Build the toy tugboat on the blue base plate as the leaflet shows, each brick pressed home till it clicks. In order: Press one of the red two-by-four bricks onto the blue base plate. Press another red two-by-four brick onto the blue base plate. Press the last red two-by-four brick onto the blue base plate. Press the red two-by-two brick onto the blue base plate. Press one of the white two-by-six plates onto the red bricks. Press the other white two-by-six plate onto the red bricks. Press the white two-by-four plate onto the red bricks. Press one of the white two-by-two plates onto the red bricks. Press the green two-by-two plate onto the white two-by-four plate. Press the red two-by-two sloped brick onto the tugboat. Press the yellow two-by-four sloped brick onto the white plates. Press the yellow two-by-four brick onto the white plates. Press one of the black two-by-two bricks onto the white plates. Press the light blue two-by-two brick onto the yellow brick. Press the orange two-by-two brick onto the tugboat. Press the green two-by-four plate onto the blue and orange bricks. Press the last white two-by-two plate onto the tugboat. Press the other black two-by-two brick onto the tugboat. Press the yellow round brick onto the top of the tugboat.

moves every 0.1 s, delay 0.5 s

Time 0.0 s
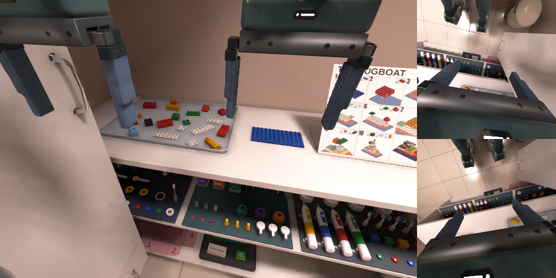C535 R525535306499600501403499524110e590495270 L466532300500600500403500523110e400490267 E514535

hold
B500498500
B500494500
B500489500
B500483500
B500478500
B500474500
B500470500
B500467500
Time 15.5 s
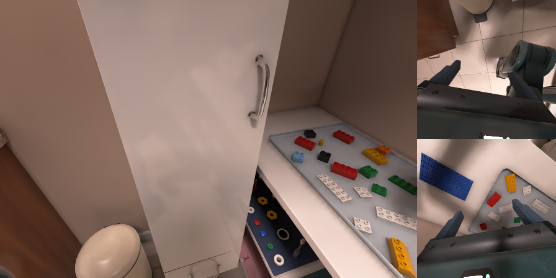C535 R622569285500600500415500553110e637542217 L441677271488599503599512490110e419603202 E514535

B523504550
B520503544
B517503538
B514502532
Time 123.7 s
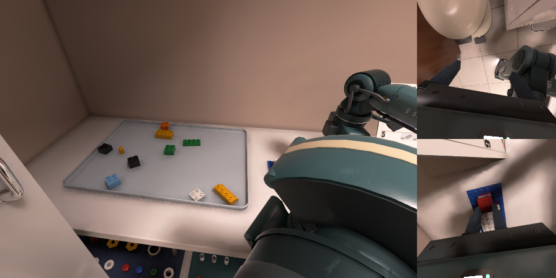C535 R587596350500600500485500401024e613550281 L437677191492599491552512584110e489603141 E450536

hold
R500501501
R502501500
R501503500
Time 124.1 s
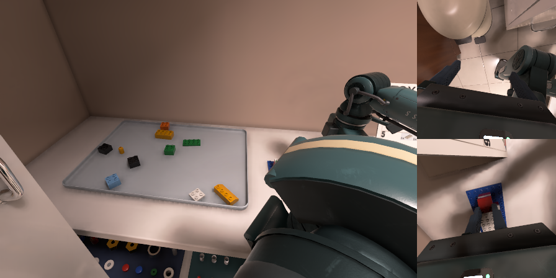C535 R587597350499600501485501401024e613550280 L437677191492599491552512584110e489603141 E450536

R501506499
R500508499
R501510499
R501511499
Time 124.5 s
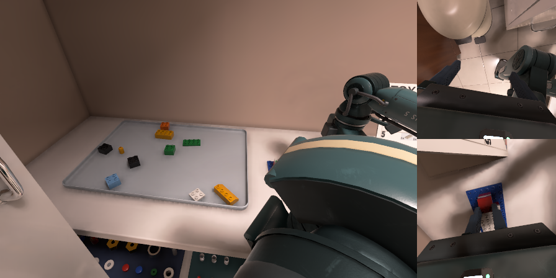C535 R586598351499600501485501401024e613550280 L437677191492599491552512584110e489603141 E450536

R502513499
R502514499
hold
hold
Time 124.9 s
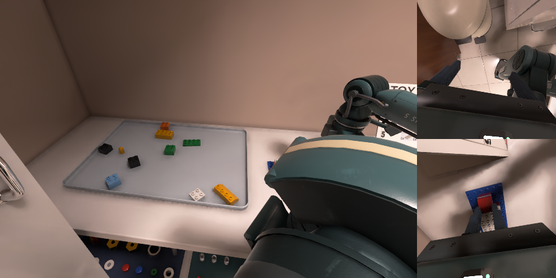C535 R587599351499600501485501401024e613551280 L437678192492599491552512584110e489603141 E450536

R501507499
R500501500499500500510
R500500500499500500506
hold
hold
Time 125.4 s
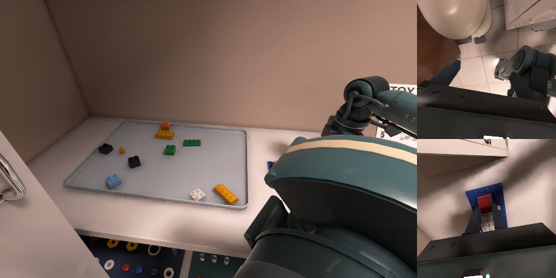C535 R587599351499600502485502401024e614551280 L437678192492599491552512584110e490603142 E450536

R500498500e500504500
R500491500
R497484499500499500532
R481485495500495500500
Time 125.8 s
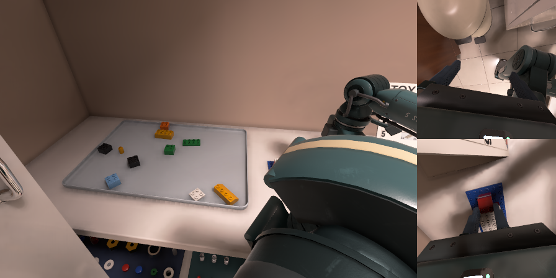C535 R587598351499600501485501401030e613550280 L437677191492599491552512584110e489603141 E450536

R462490491500490500500
R452495489500486500500e498499516
R449497488500483500500e498503520
R448499487499482500500e496501527
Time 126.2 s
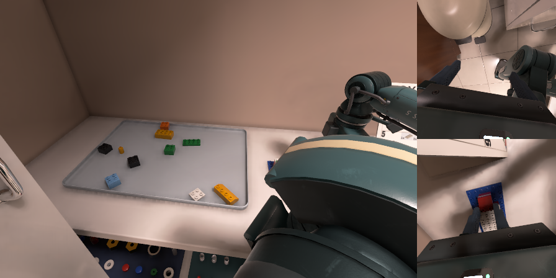C535 R586596351499600501485501401030e613551280 L437677191492599491552512584110e489603141 E450536

R447500487499483500500e495498531
R448500488500483500500e491497537
R447501487500483500500e487498542
R448502487499483500500
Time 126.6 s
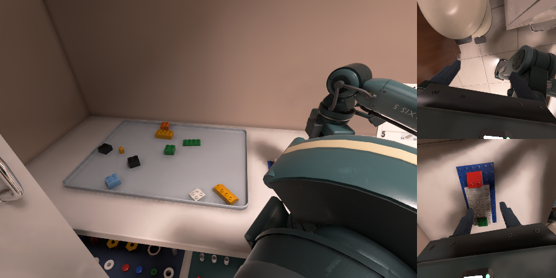C535 R570592347499600501502501400062e613549284 L437677191492599491552512584110e489603141 E450536

R448504488499482501500
R448508488500482501500
R450510488500483500500
R457515490500485500500
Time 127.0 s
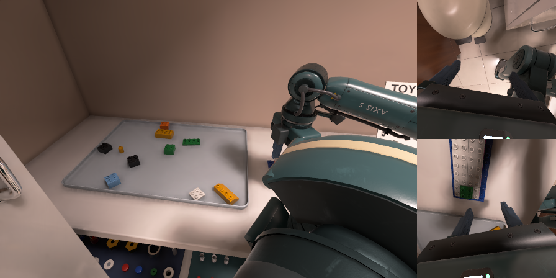C535 R547591341500600501528501404062e610547297 L437676191492599491552512584110e489602141 E450536

R466518492500487500500
R481512495500493501500
hold
R500500500
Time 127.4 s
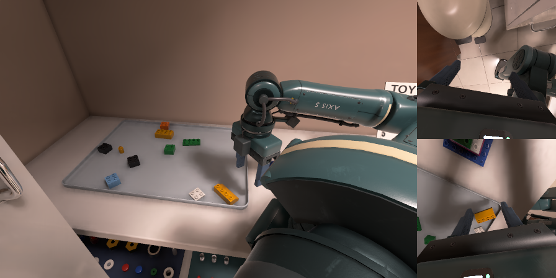C535 R525594335500600500552500415062e600546319 L437677191492599491552512584110e489603141 E450536

hold
hold
hold
R500506500
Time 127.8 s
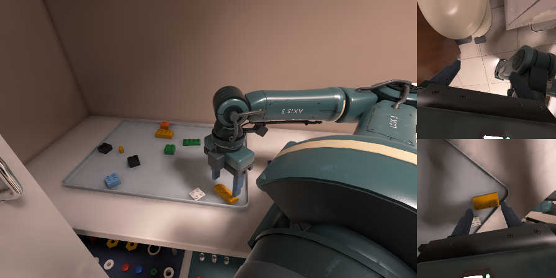C535 R513599332500600500564500423062e588546333 L437677191492599491552512584110e489603141 E450536

R500511500
R500513500
R500510500500501500500
R500507500
R500504500
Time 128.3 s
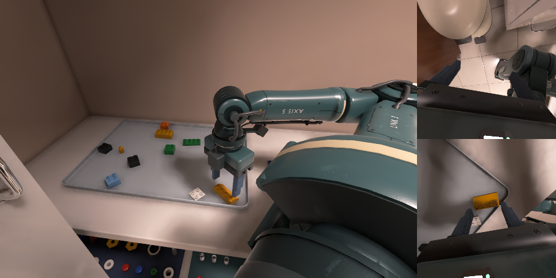C535 R513599332500600500564500423062e588546333 L437677191492599491552512584110e489603141 E450536

hold
hold
R500500500500500500483
hold
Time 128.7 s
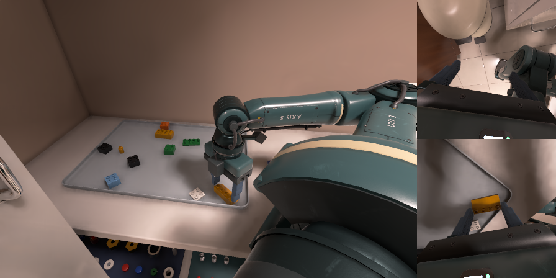C535 R513604332500600500563500423062e588546333 L437677191492599491552512584110e489603141 E450536

hold
hold
hold
hold
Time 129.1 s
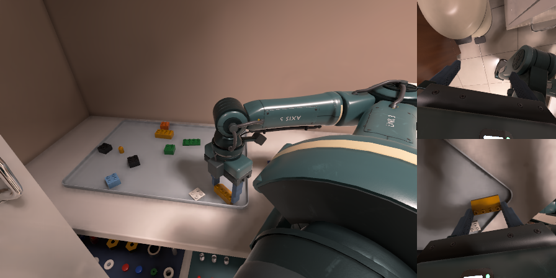C535 R513605332500600500563500423062e588546333 L437677191492599491552512584110e489603141 E450536

R500492500
R501483501500501500500
R510473503500505500500
R521467506500510500500
R533470509500514500500e526504472
R542479512500516499500e528507462
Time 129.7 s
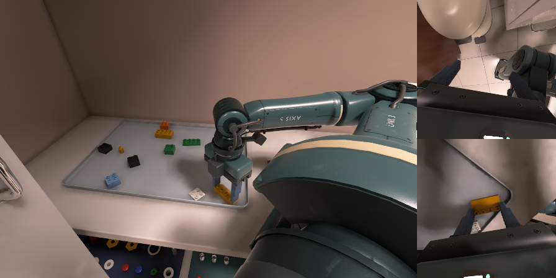C535 R513605332500600500563500423056e588546333 L437677191492599491552512584110e489603141 E450536

R547487514500517499500e528507459
R549492514500517500500e528498454
R550497514500517500500e522492452
R550499514500517499500e518486456
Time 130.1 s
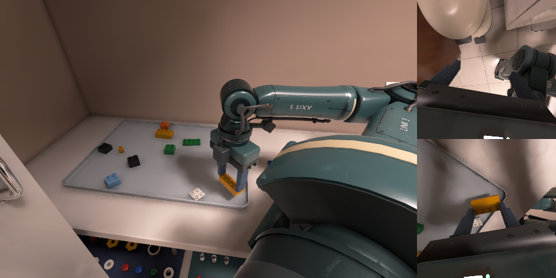C535 R517594334499600500557501418056e592545329 L437677191492599491552512584110e489603141 E450536

R550500515500517499500e512487462
R550501515500517499500
R550503514500517500500
R549505514500517500500
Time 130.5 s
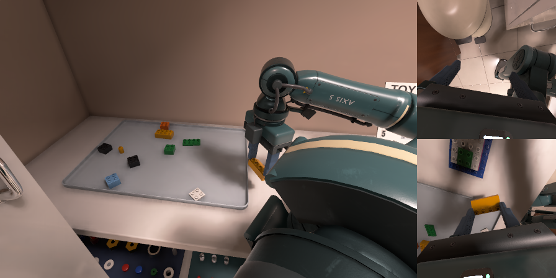C535 R534588339500600500538500408056e605547311 L437677191492599491552512584110e489602141 E450536

R544508512501515499500e503501482
R535509510501512499500e502504488
R520506506500507499500
hold
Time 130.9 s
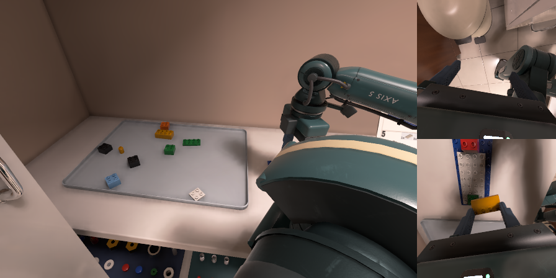C535 R559587346500600500510500401056e611543293 L437677191492599491552512584110e489603141 E450536

hold
R499500500500500500500
hold
hold
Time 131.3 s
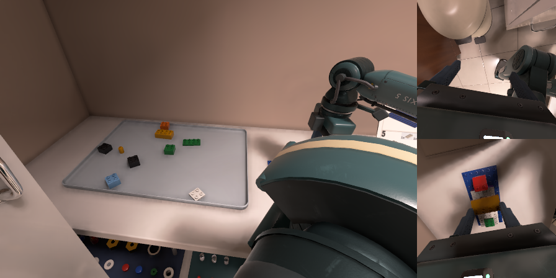C535 R577591351500600500488500401056e613543285 L437677191492599491552512584110e489603141 E450536

R499500500
hold
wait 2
R499501500501500501500
R499503500501499502500
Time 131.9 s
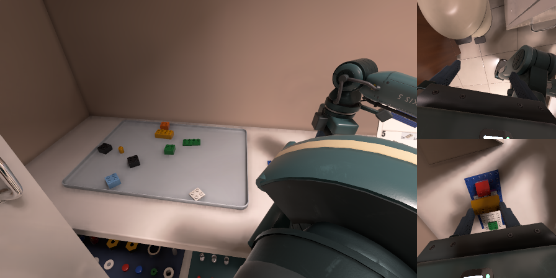C535 R579591352500600500485500401056e613543285 L437677191492599491552512584110e489603141 E450536

R500507499
R500510500
R500510500
R500509500
R501507500
R501505500
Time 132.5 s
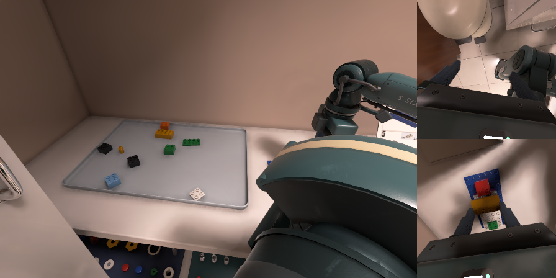C535 R579591352499600501486500401056e613543285 L437677191492599491552512584110e489603141 E450536

R500503499
hold
R500500500
R501501501
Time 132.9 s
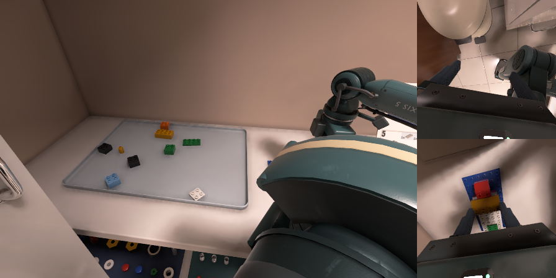C535 R579596352498600501486500401056e613544284 L437677191492599491552512584110e489603141 E450536

R501504501
R501507500
R501510499
R501513499e501506497
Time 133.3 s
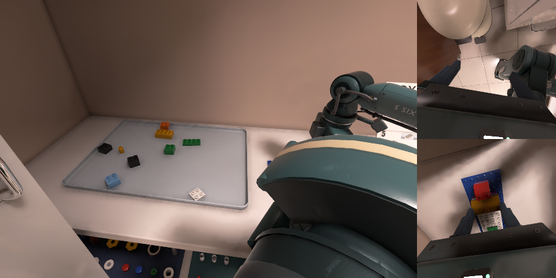C535 R579597352499600501486501401056e613544284 L437677191492599491552512584110e489603141 E450536

R502516499
R503517499
R502517499
hold
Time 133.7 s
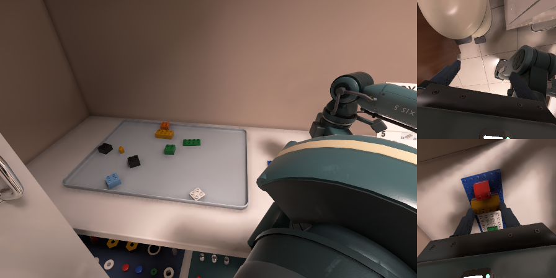C535 R579598352498600501486501401056e613544284 L437677192492599491552512584110e490603141 E450536

hold
R501508499
R500502500499500500510
R499500500499500500506
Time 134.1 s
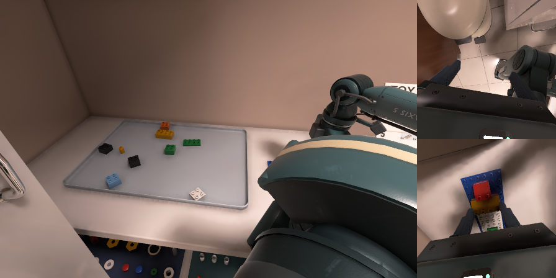C535 R579598352498600501486501401056e613545284 L437677192492599491552512584110e490603141 E450536

hold
hold
R500499500
R500491500
R497484501500499500500
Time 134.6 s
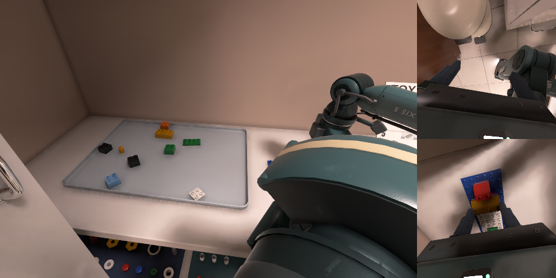C535 R579598352498600501486501401056e613545284 L437677192492599491552512584110e489603141 E450536

R483485508500495500500e498498516
R467491515500490500500e494500533
R456495519500485500500e491501542
R453498520500483500500e487501546
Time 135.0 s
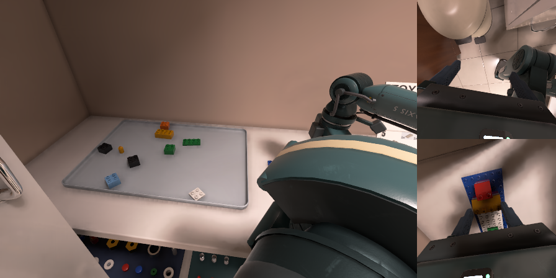C535 R579598352498600501486500401062e613544284 L437677191492599491552512584110e489602141 E450536

R452499520500482500500e484500546
R453500520500482500500e480502546
R453500520500483500500
R453500521500483500500
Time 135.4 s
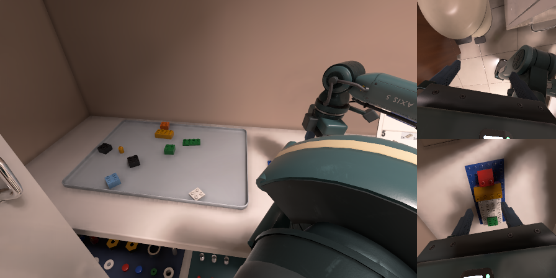C535 R574592354498600501491501400062e612543291 L437677191492599491552512584110e489603141 E450536

R452501521500482500500
R452501520500482500500
R453500520501483500500
R453500521501483500500
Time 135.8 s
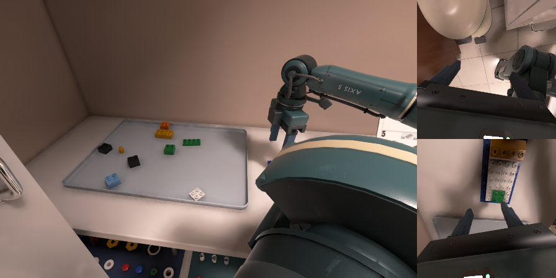C535 R551592363498600500520500402062e605544311 L437677191492599491552512584110e489603141 E450536

R453500521500483500500
R452500520500482500500
R452500520501482500500
R453501521501482500500e455501521
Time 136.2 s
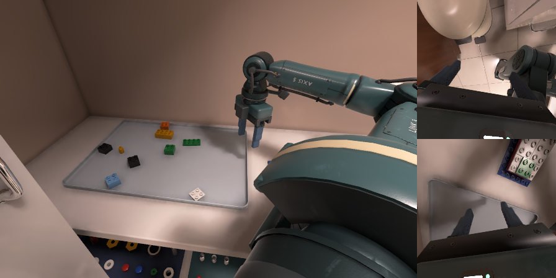C535 R532592371499600499542500409062e591545330 L437677191492599491552512584110e489603141 E450536

R453501521500483501500e453499518
R453501521501483501500
R453502520501482500500
R453504520501482500500
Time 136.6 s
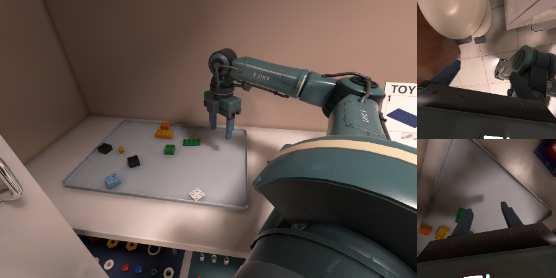C535 R509592381500600499567499426062e573547343 L437677191492599491552512584110e489603141 E450536

R453507521501483500500
R454510521501483500500
R461514517501484501500
R470516514501487501500
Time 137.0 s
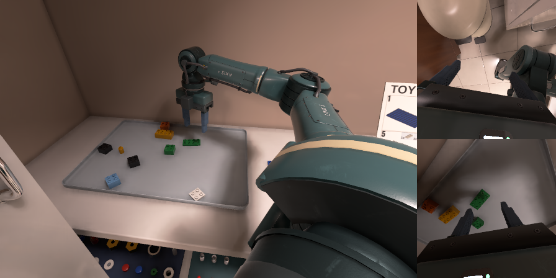C535 R488592390500600499584500446062e552547351 L437677191492599491552512584110e489603141 E450536

R484511509501493500500
hold
hold
R501500501
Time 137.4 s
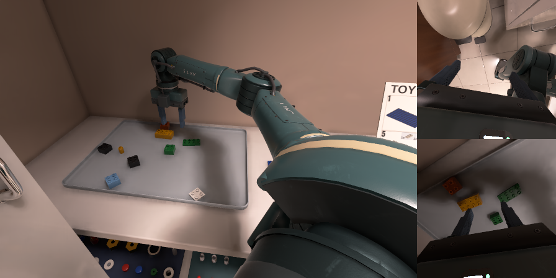C535 R468595398500600499595499470062e527548352 L437677191492599491552512584110e489603141 E450536

R500502501
R500506500
R500511500
R500512501
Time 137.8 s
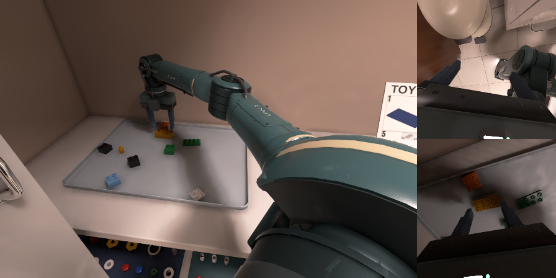C535 R460599401501600500598499482062e514548350 L437677191492599491552512584110e489603141 E450536

R500510501500499500500
R500507500
R500504500
hold
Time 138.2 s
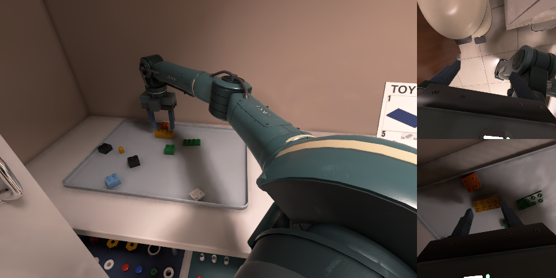C535 R460600402500600500598500482062e514549350 L437677191492599491552512584110e489603141 E450536

hold
R500500500500500500483
hold
hold
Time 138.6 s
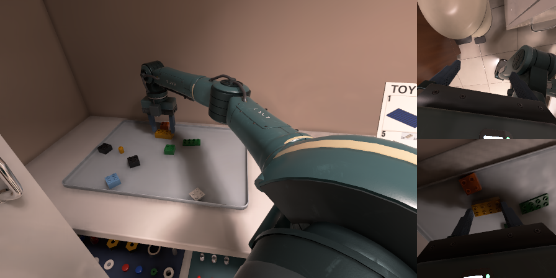C535 R460604402500600500599500483062e514551350 L437677191492599491552512584110e489603141 E450536

hold
hold
hold
R500492500
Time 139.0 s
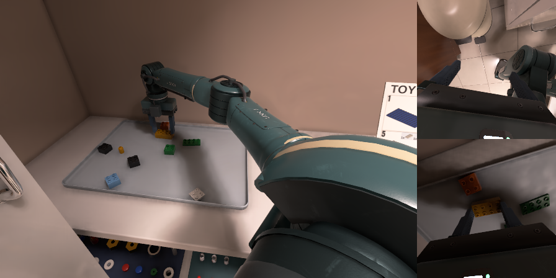C535 R460605402500600500598500483057e514551350 L437677191492599491552512584110e489603141 E450536

R502483499
R510473495500495500500
R520468491499488500500
R532471487499484500500
R540479482499483500500
R544487480499482500500
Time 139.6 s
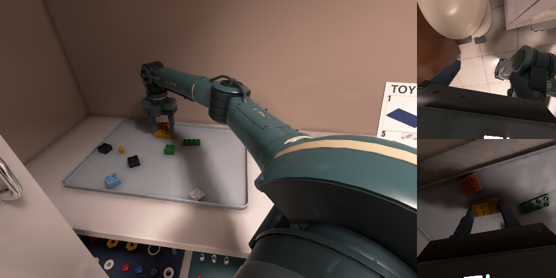C535 R460605402500600500598500483056e514550350 L437677191492599491552512584110e489603141 E450536

R546492479499481500500
R546497479499481500500
R546499479499482500500
R546500479499481500500
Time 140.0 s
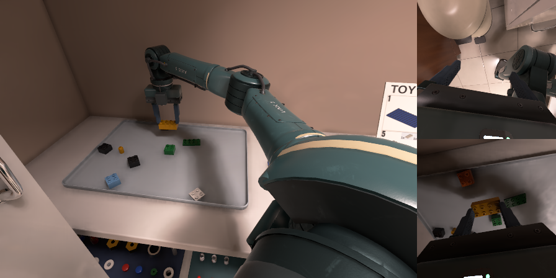C535 R466593399500600500600500494056e527546352 L437677191492599491552512584110e489603141 E450536

R547500479499481500500
R547500480499481500500
R546500480499482500500
R546501479499482500500
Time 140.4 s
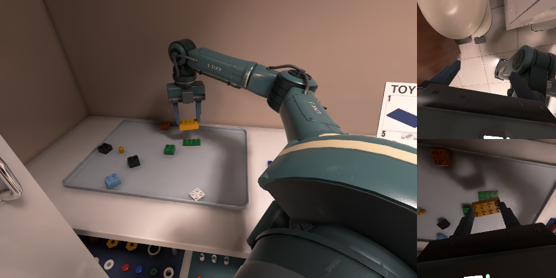C535 R487587390500600501597500525056e551546352 L437677191492599491552512584110e489603141 E450536

R546500479499481500500
R546500480499481500500e537498469
R546500480500482499500e534500467
R546500479500482500500e532503464
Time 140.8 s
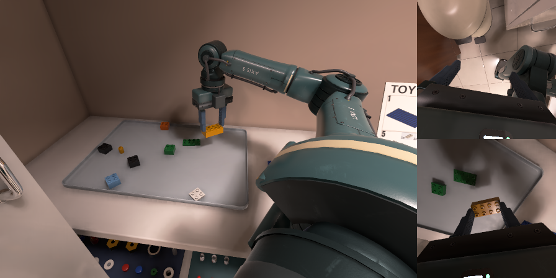C535 R508587381500600501586500551056e572546344 L437677191492599491552512584110e489603141 E450536

R546500479499482500500e530501460
R546501480499481500500e527501459
R546501480499481500500e524501457
R545503479500481500500
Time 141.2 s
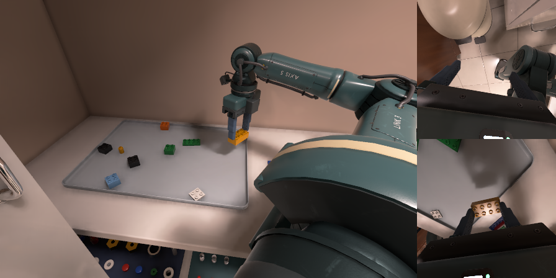C535 R525587373499600500571500570056e590545331 L437677191492599491552512584110e489603141 E450536

R544505480500482500500e517491454
R540507482499483500500e513492459
R534508485499486500500
R520506492500492500500
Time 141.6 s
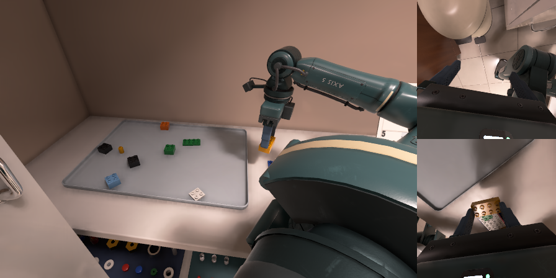C535 R548588363500600500546500589056e603546314 L437677191492599491552512584110e489603141 E450536

R506502497500497499500
R500500500
hold
hold
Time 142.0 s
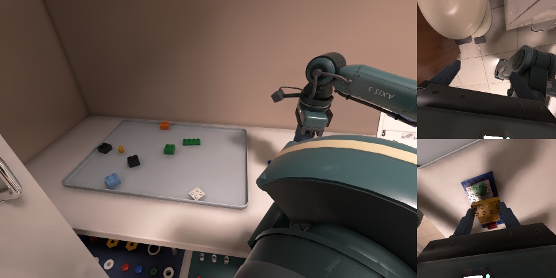C535 R567590355500600500521500598056e611544295 L437677191492599491552512584110e489603141 E450536

hold
R499501499501501501500
R498503498502502501500
R499506499
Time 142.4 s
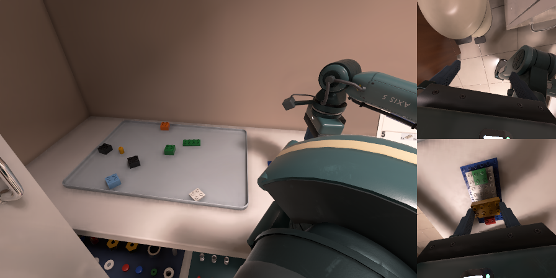C535 R572592353500600500514500599056e612544290 L437677191492599491552512584110e489603141 E450536

R500509500
R501510500
R501509500
R501507500
R500506500
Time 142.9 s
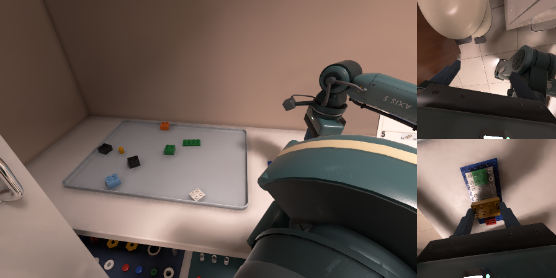C535 R571592352499600501515499599056e612545289 L437677191492599491552512584110e489603141 E450536

R500503499
R500501498
R500501500
R501502501
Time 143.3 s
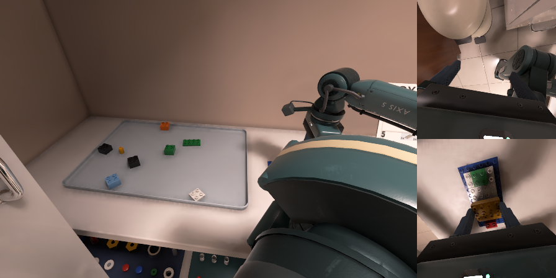C535 R572596352499600501515499599056e612545288 L437677191492599491552512584110e489603141 E450536

R501504501
R501507500
R501509500
R501512500
